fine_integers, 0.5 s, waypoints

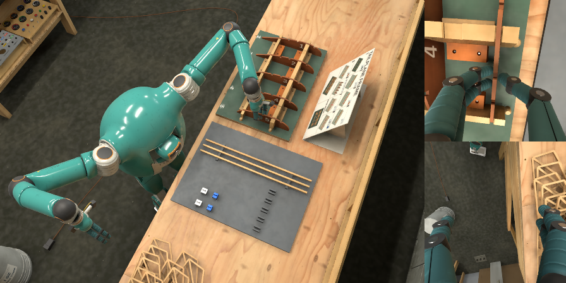R 226 -455 236, 4 3 -100, 98 18 5, 126, tips 0 -75 146, 12 74 147, -12 74 147. L 334 425 78, 19 14 -97, 33 -94 -8, 7, tips 0 13 145, 12 -11 147, -12 -11 147. Base. Camera 880 -369 1681, -35 30 -89, 73 68 -6
22561,-45475,23627,20018,23999,734,12610,0,-7490,14558,1152,7365,14673,-1151,7365,14673,33377,42459,7774,-29708,-4949,-3161,734,0,1341,14504,1152,-1084,14709,-1152,-1123,14681,0,0,0

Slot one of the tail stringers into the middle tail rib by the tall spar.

22538,-45497,23635,20019,23995,741,12610,0,-7487,14560,1151,7360,14675,-1152,7360,14675,36545,37753,12604,-29939,-4997,-2628,1464,0,1641,14604,1151,-1582,14710,-1152,-1523,14681,-14,20,0
